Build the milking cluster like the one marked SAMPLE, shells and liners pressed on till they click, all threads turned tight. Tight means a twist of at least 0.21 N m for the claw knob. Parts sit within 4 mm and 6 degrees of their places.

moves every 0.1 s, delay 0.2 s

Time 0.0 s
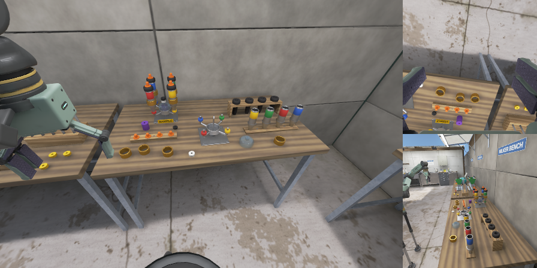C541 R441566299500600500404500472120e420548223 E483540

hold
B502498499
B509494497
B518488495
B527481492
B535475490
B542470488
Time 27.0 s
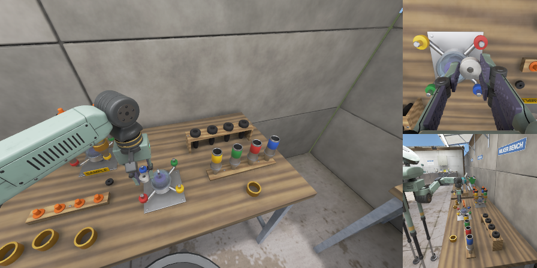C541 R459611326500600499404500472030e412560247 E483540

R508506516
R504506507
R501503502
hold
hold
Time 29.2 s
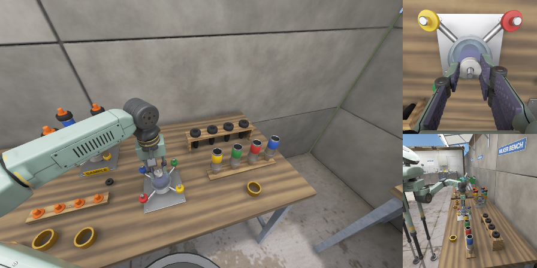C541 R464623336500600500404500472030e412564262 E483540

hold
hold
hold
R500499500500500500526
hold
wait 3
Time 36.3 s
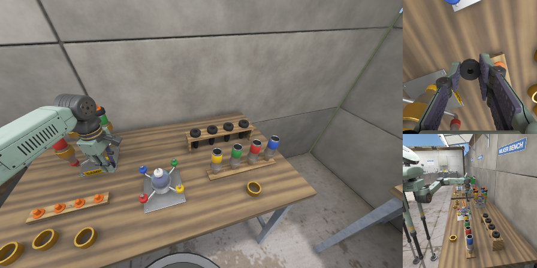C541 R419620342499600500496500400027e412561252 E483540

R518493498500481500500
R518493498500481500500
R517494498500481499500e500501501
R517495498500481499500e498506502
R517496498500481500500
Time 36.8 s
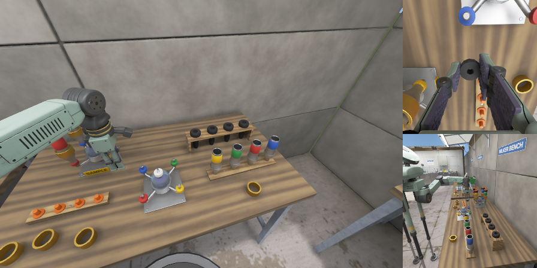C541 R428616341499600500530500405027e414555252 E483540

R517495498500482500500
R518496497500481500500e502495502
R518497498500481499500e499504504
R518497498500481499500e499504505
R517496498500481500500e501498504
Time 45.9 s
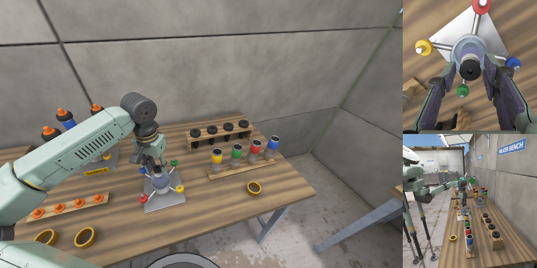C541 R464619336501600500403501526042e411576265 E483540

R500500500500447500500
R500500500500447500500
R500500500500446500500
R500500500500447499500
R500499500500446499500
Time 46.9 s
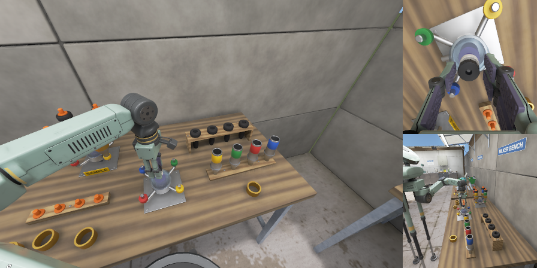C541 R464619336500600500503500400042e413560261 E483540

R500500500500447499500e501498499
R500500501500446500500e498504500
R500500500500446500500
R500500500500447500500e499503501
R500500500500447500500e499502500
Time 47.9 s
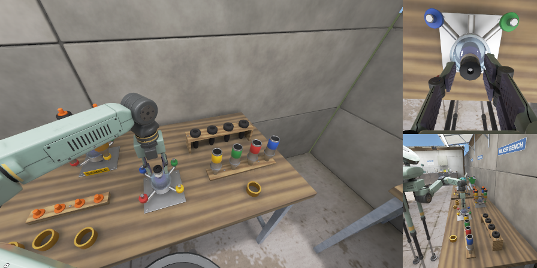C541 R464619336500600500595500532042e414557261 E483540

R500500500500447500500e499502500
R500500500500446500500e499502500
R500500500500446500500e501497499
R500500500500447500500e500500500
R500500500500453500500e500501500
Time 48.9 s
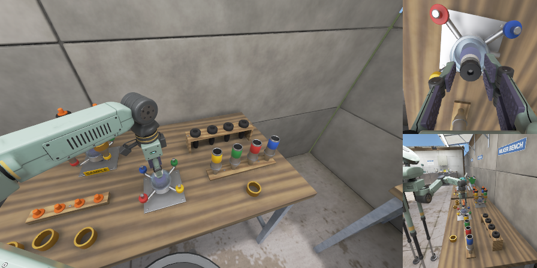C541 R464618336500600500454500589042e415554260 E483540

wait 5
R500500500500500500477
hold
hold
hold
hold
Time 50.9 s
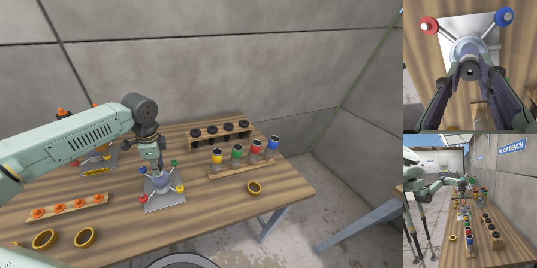C541 R464619336500600500491500600027e414559261 E483540

R500500499500553500500
R501500499499553500500e497518505
R501500499499554500500
R501500499500553500500
R501500499500554500500e500501500
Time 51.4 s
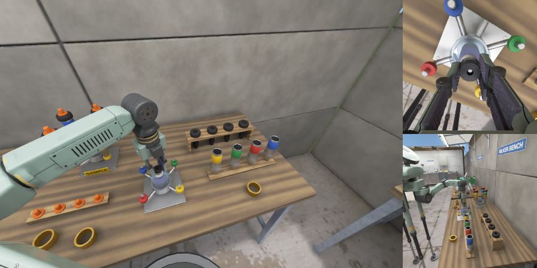C541 R464619336499600500578500562027e412568263 E483540

R501500499499554500500
R501500499499554500500
R501500499500554500500e500500500
R501500499500553500500e501492498
R500500499500553501500
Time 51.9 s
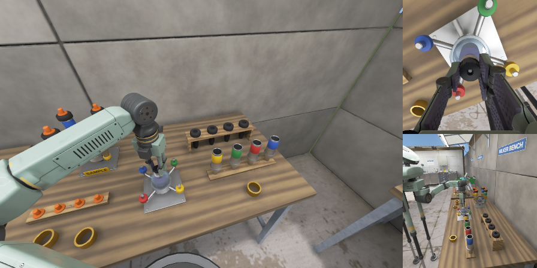C541 R464619336500600500595500470027e411573264 E483540

R500500499500554501500e499507501
R500500499500554500500e500497498
R501500499500554500500
R500500499500553501500e500502501
R500500499500553500500e501495499
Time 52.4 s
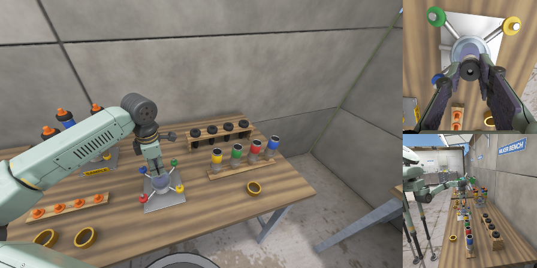C541 R464619336500600500529500404027e411572264 E483540

R500500499500553500500
R500500499500553500500
R500500499500548500500e500498499
R500500499500535500500e501488496
R500500499500523500500
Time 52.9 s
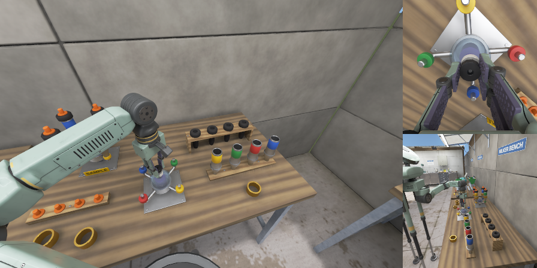C541 R464619336501600500438500422027e411574265 E483540

R500500499500519500500
R500500499500518500500
R500500499500518500500
R500500499500523500500
R500500499500536500500e501494499
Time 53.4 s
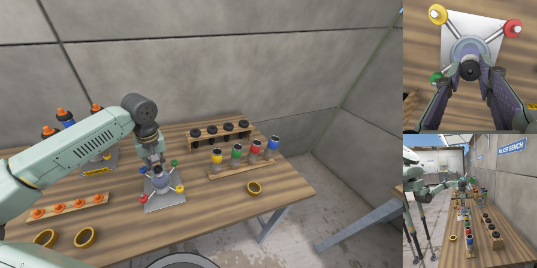C541 R464619336501600500408500460027e411572264 E483540

R500500499500544500500e501492498
R500500499500541500500
R500500499500530500500
R500500499500516500500
hold
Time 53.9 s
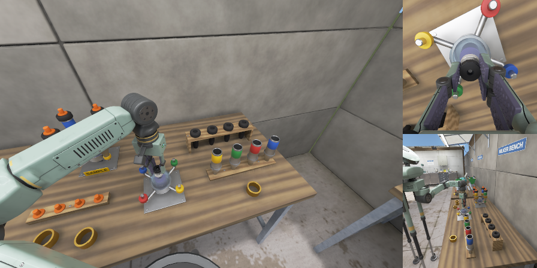C541 R464619336500600499402501520027e411572264 E483540

hold
R500500499500500500515
hold
hold
hold
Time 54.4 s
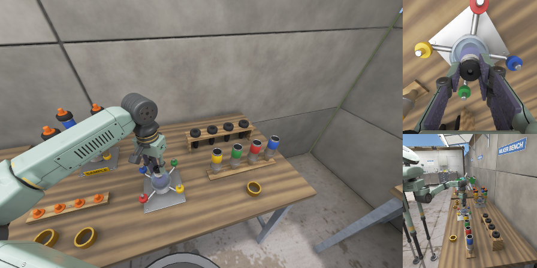C541 R464619336500600499406501534027e411573265 E483540

hold
hold
R500500500500499500500
R500500500500489500500
R500500500500476500500
R500500500500463500500
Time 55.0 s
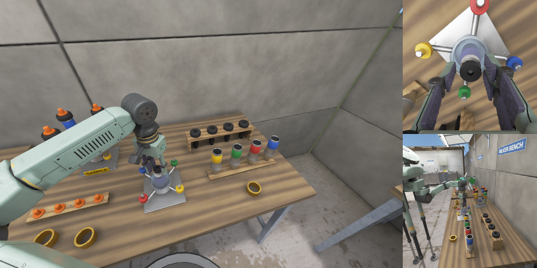C541 R464619336500600499406501534042e411573265 E483540

R500500500500453500500
R500500500500448500500
R500500500500446500500
R500500500500447500500
R500500500500446500500e505478495
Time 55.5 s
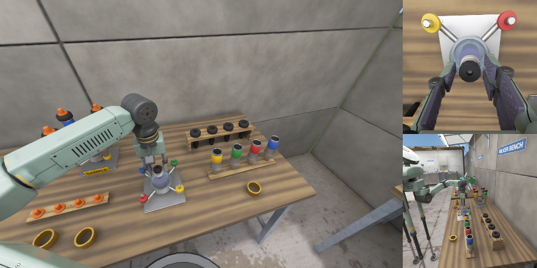C541 R464619336500600500406500465042e412567263 E483540

R500500500501446500500
R500500500501447500500
R500500500500447499500e501495498
R500499501500447499500e500500500
R500500501500447500500e500500500
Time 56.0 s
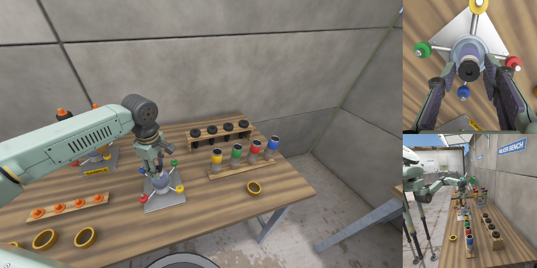C541 R464619336500600500476500403042e414557261 E483540

R500500500500446500500e500502501
R500500500500447500500
R500500500500447500500e500499500
R500500500500446500500e500500500
R500500500500447500500e500500500
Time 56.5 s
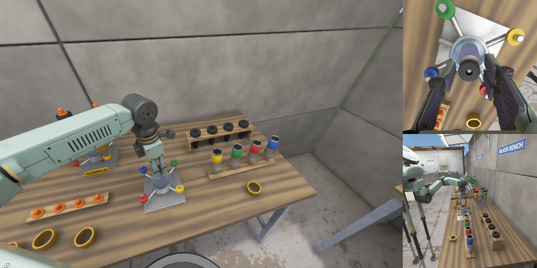C541 R464619336500600500566500425042e414556260 E483540

R500500500500447500500e499502500
R500500500500447500500
R500500500500446500500e499503501
R500500500500447500500
R500500500500446500500e498505501
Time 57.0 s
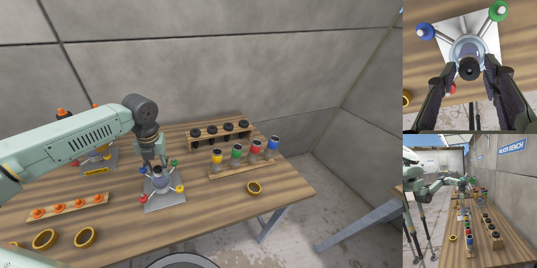C541 R464619336500600500599500514042e415556261 E483540

R500500500500446500500e499502500
R500500500500447500500e500501501
R500500500500447500500e499502500
R500500500500447500500
R500500500500447500500e504488497
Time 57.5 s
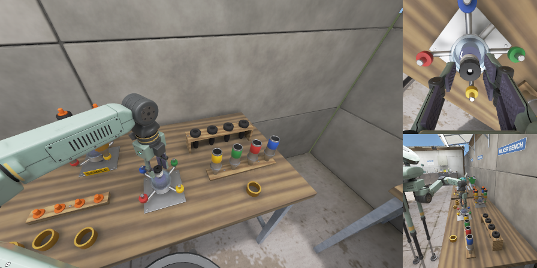C541 R464619336500600500552500585042e414557261 E483540

R500500500500453500500e500499499
R500500500500462500500e497506500
R500500500500478500500
R500500500500491500500
hold
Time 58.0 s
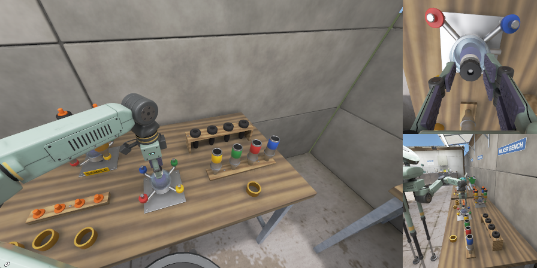C541 R464619336500600500460500592042e415556261 E483540

R500500500
R500500500500501500477
hold
R500500500500500500500
hold
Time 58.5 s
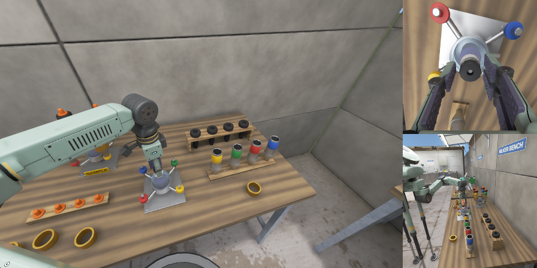C541 R464619336500600500453500588041e415556261 E483540

hold
hold
hold
hold
R500500499500501500500
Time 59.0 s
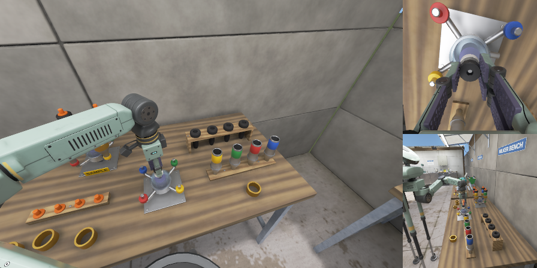C541 R464619336500600500453500588028e415556261 E483540

R500500499500510500500
R500500499500523500500
R500500499500538500500
R500500499500548500500
R500500499500553500500e495521504
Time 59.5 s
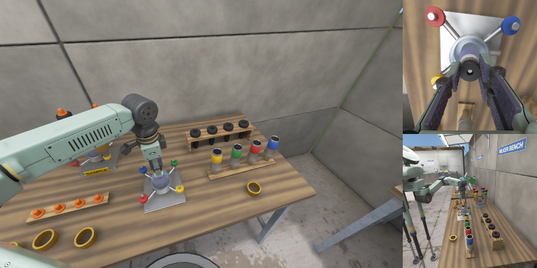C541 R464619336500600500467500595027e414557261 E483540

R501500499500553500500
R500500499500554500500
R500500499500554500500
R500500499500554500500
R501500499500554500500
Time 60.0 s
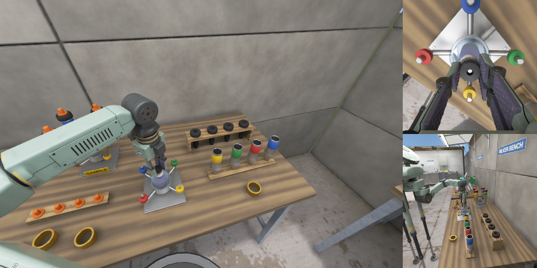C541 R464619336500600500556500583027e412566263 E483540

R501500499500554500500e499506501
R500500499500554500500e500499499
R500500499500542501500
R500500499499529501500
R501500499499521500500
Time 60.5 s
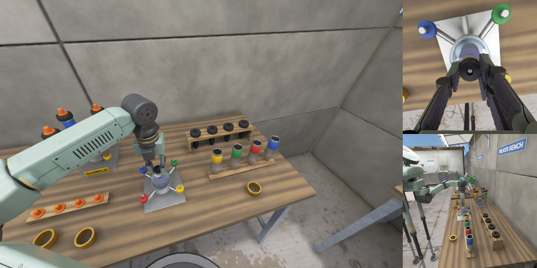C541 R464619336500600501600500501027e411571264 E483540

R501500499500518500500
R500500499500519500500
R500500499500520500500e501496499
R501500499500530500500e502491499
R501500499500543500500
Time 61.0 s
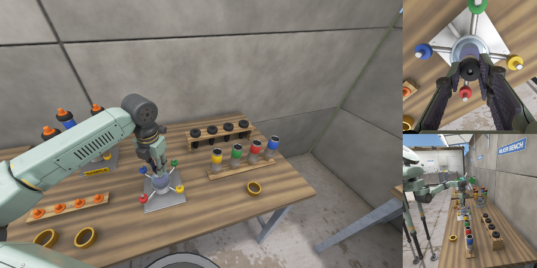C541 R464620336500600500593500463027e411573264 E483540

R501500499500551500500
R500500499500554501500e500498499
R500500499500555501500e500495498
R500500499500554500500
R501500499500555500500e500500500
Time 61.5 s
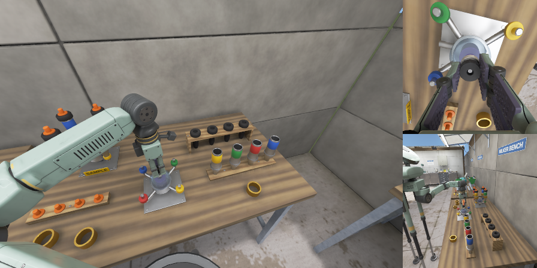C541 R464619336500600500539500408027e411572264 E483540

R501500499500553500500e501494499
R500500499500543500500
R500500499500530500500
R500500499500521500500
R500500499500519500500
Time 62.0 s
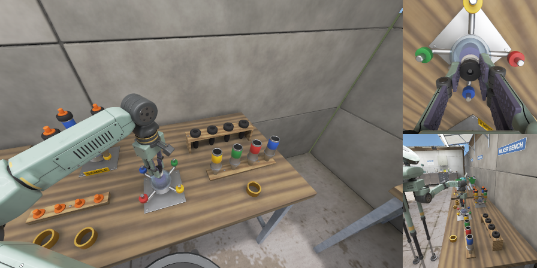C541 R464620337501600500450500413027e411572264 E483540

R500500499500518500500e501497500
R500500499500519500500e501488496
R500500499500530500500
R500500499500544501500
R500500499500552501500e500504502
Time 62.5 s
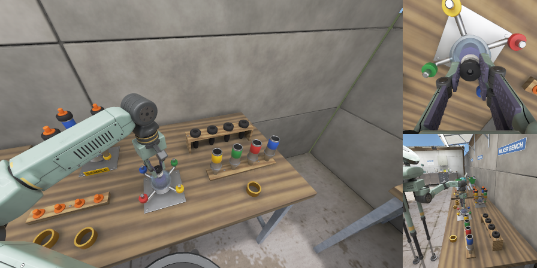C541 R464620336501600500424501435027e411572264 E483540

R500500499500554500500e500494497
R500500499500547500500
R500500499500538500500
R500500499500524500500
R500500499500510500500
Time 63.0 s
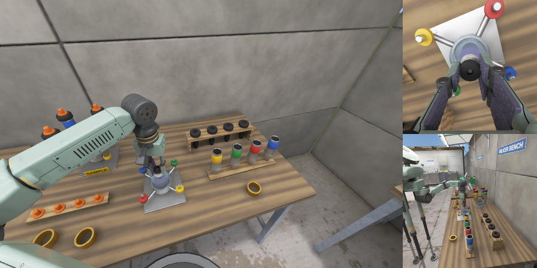C541 R464620336501600500401501514027e411572264 E483540

hold
hold
R500500499500500500515
hold
hold
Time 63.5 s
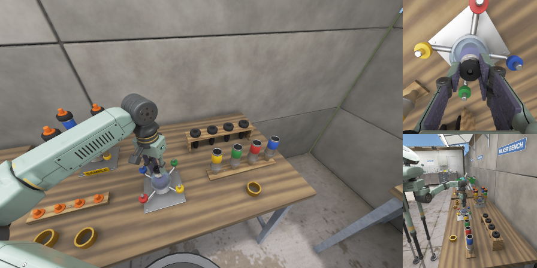C541 R464620336501600500406501535027e411574265 E483540

hold
hold
hold
R500500500500495500500
R500500500500483500500
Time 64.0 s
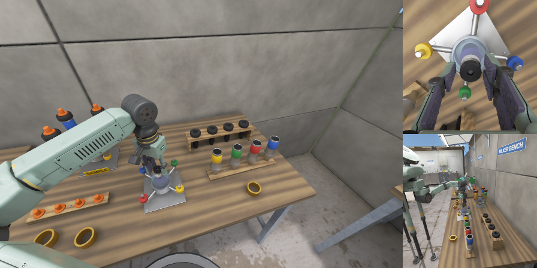C541 R464620336501600500406501535042e411574265 E483540

R500500500500470500500
R500500500500458500500
R500500500500450500500
R500500500500447500500
R500500500500446500500e504480495
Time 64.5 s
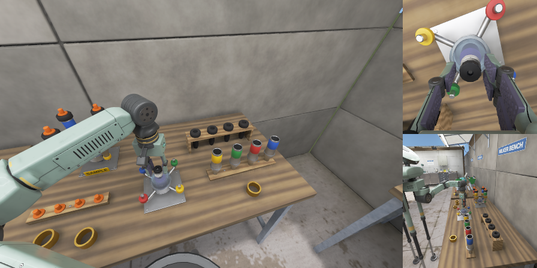C541 R464620336500600500400500496042e411571264 E483540

R500500500500446500500
R500500500500446500500
R500499500500447500500
R500500500500446500500
R500500500501446500500e501495498
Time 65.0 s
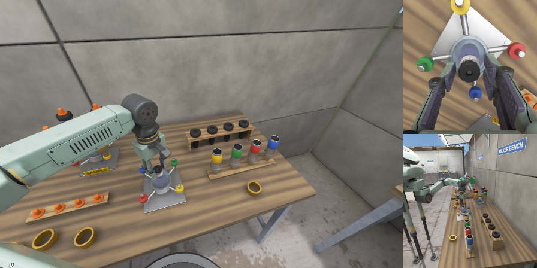C541 R464619336500600500439500421042e413561262 E483540

R500500500501446500500
R500500500500447499500e499502500
R500500500500446499500e499503500
R500500501500447500500e500500500
R500500500500446500500e500502501
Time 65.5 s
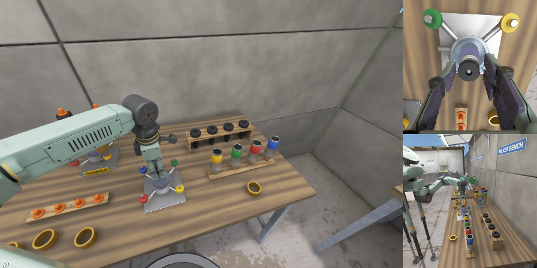C541 R464620336500600500542500409042e414557261 E483540

R500499500500447500500
R500500500500447500500e500499500
R500500500500446500500e499502501
R500501500500446500500e500500500
R500500500500446500500e500502501
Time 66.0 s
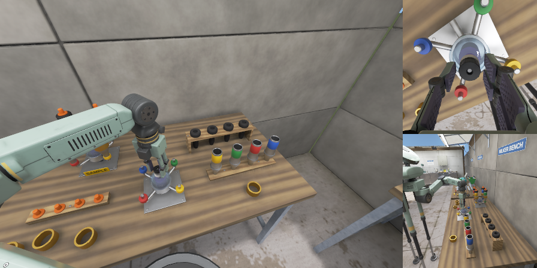C541 R464619336500600500599500483042e414556261 E483540

R500500500500446500500
R500500500500447500500e499503501
R500500500500446500500e499502500
R500500500500446500500e499504502
R499500500500446500500e499502500
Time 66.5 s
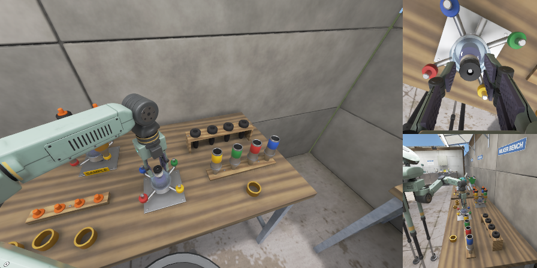C541 R464619336499600500569501572042e414556261 E483540

R500500500500446500500
R500500500500450500500
R500499500500458500500
R500500500500470500500
R500500500500484500500
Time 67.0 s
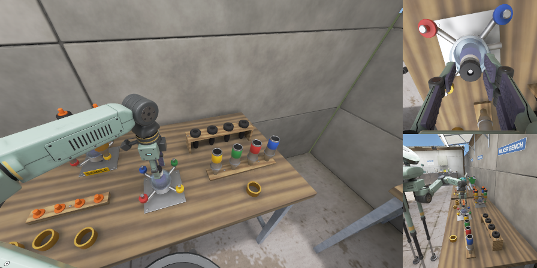C541 R464620336500600500479500598042e415554261 E483540

hold
hold
R500500500500501500477
hold
hold
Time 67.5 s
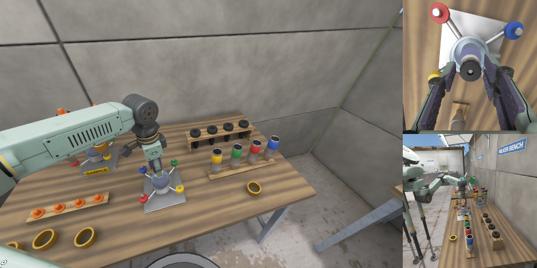C541 R464620336500600499453500588042e417550260 E483540

hold
hold
hold
hold
hold
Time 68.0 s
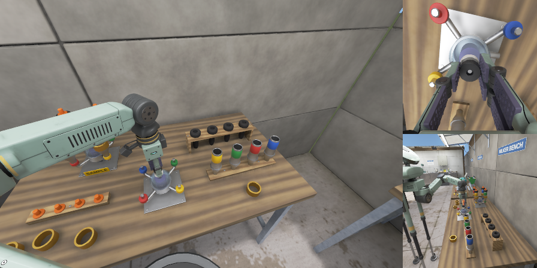C541 R464620336500600500453500588028e417551260 E483540

hold
R501500499500510500500e497508501
R501500499500524500500
R501500499500538500500
R501500499500547500500
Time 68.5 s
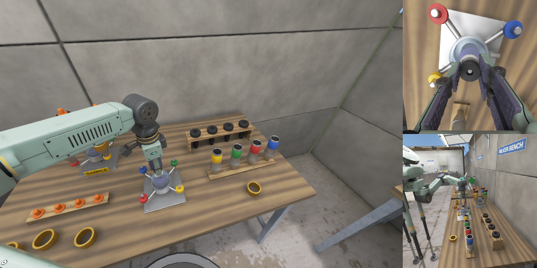C541 R464619336499600500458500591027e416552260 E483540

R501500499500552500500
R501500499500554500500
R501500499499555500500e494522505
R500500499499554500500
R500500499499554500500
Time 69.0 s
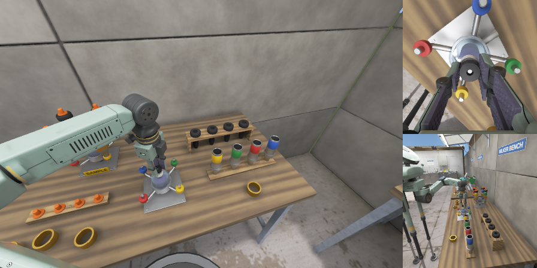C541 R464619336499600500539500592027e413560261 E483540

R500500499499554500500
R500500499499553500500
R500500499499552500500
R500500499499542500500
R500500499499528500500
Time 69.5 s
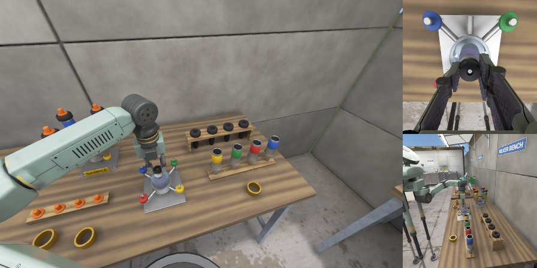C541 R464620336500600501598500520027e411570263 E483540

R500500499500520500500e501500501
R500500499500519500500e501491497
R500500499500519501500
R500500499500519501500
R500500499499530501500
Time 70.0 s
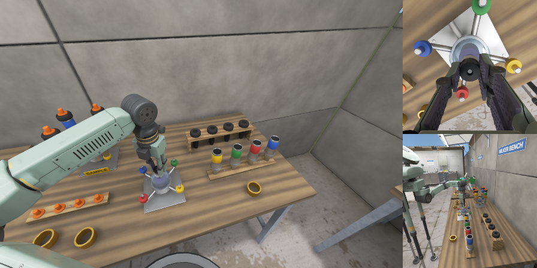C541 R464620336500600501594500467027e411571264 E483540

R500500499500544501500
R500500499500551500500e501496499
R500500499500554500500
R500500499500554501500
R500500499500554501500e500497499
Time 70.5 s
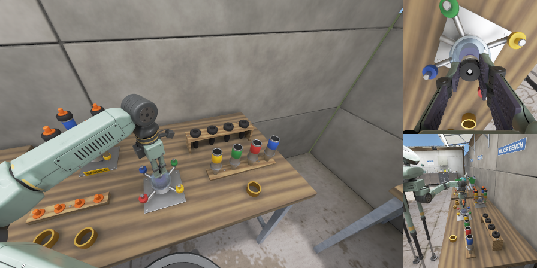C541 R464620336500600500557500418027e411572264 E483540

R500500499500553500500e501492498
R500500499500553500500
R500500499500555500500e499505500
R500500499500553501500e500497499
R500500499500554501500
